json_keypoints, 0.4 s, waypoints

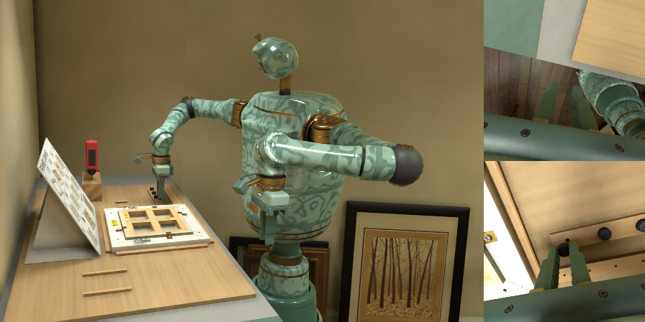R 350 -348 934, 0 0 -100, -18 -98 0, 16. L 358 391 1045, 0 0 -100, -16 -99 0, 21. Base. Camera 925 1208 1450, -50 -84 -22, -86 50 5
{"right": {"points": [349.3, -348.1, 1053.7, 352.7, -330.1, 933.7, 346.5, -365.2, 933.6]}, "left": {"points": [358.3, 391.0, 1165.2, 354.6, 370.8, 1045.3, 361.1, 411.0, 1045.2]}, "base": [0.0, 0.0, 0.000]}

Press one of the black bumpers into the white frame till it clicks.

{"right": {"points": [324.6, -272.9, 1074.4, 326.6, -262.6, 954.4, 323.1, -282.3, 954.4]}, "left": {"points": [358.5, 391.3, 1165.0, 354.9, 371.1, 1045.1, 361.3, 411.3, 1045.0]}, "base": [0.1, 0.1, 0.000]}
